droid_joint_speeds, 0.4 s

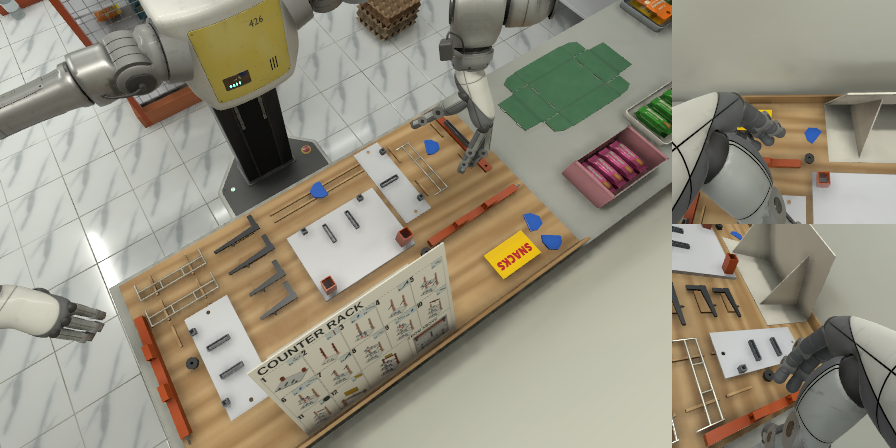R joints -12 91 29 107 111 -72 -24, 484 -555 1009, -1 0 -100, 78 62 -1, 41, tips 14 21 134, 25 79 136, 6 78 135, -11 78 131. L joints 85 71 -54 98 -89 85 -100, 602 184 1121, -12 -47 -88, -88 -36 31, 104, tips 9 10 133, 25 -112 135, 6 -113 135, -11 -113 131. Torso joints 632. Base. Camera 839 -190 1701, -33 19 -92, 54 84 -2

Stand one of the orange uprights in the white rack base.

[1.17, -0.13, -1.21, -0.51, 0.19, -0.27, -0.85, 0.72, 0.000, 0.011, -0.001, 0.000, -0.009, -0.001, 0.000, -0.008, 0.000, 0.000, -0.007, 0.000, 0.00, 0.00, 0.00, 0.00, 0.00, 0.00, 0.00, 0.00, 0.000, 0.000, 0.000, 0.000, 0.000, 0.000, 0.000, 0.000, 0.000, 0.000, 0.000, 0.000, 0.000, 0.000, 0.000, 0.000]
